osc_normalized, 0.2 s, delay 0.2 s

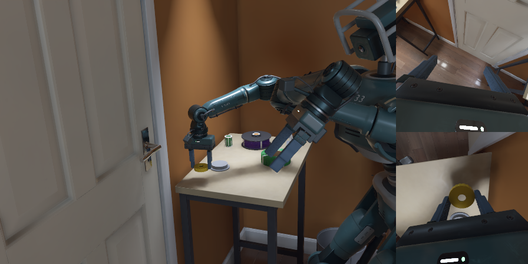R 604 -249 64, 0 1 -100, 96 -27 0, 57. L 417 440 371, 66 8 -75, -4 -99 -14, 110. Base. Camera 530 1272 719, 5 -95 -32, -100 -3 -6

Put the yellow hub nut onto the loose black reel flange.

[-0.154, -0.228, 0.032, 0.002, -0.001, 0.177, 0.15, 0.000, 0.000, 0.000, 0.000, 0.000, 0.000, -1.00, 0.000, 0.000, 0.000]
